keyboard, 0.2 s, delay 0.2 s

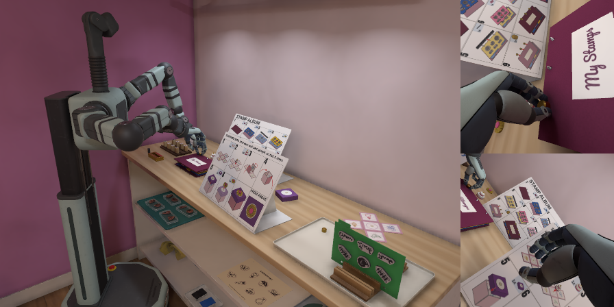R -146 452 1352, 21 94 27, 58 -34 74, 25, tips 13 21 104, 18 58 105, 3 58 105, -10 58 102. L -170 641 1783, 1 100 1, -98 1 20, 9, tips 12 -31 105, 18 -52 107, 3 -53 107, -8 -34 56. Base. Camera 690, 0 34 94, 100 0 0

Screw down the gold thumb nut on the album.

L> d1 w1 e21 x9
